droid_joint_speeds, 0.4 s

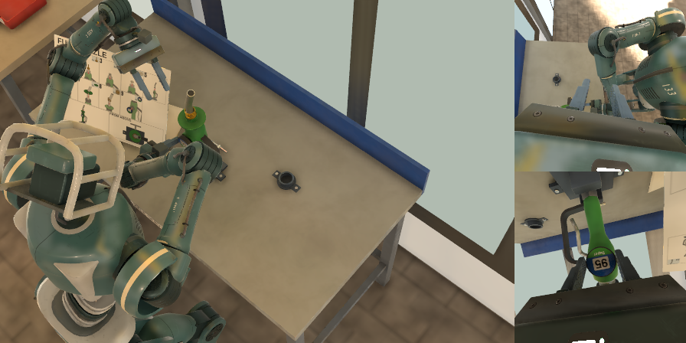R joints 101 -21 -122 101 -140 95 -46, 427 121 180, 91 0 -41, 0 100 -1, 52. L joints 103 30 -48 86 -51 102 -24, 373 66 547, -18 -65 -74, -97 25 2, 38. Torso joints 343. Base. Camera -149 -858 1826, 34 39 -86, 66 -74 -8

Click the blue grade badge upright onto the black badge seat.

[-0.04, 0.01, 0.02, 0.01, -0.03, 0.04, -0.02, 0.61, 0.00, 0.00, 0.00, 0.00, 0.00, 0.00, 0.00, 0.66, 0.001, -0.001, 0.000, 0.000]
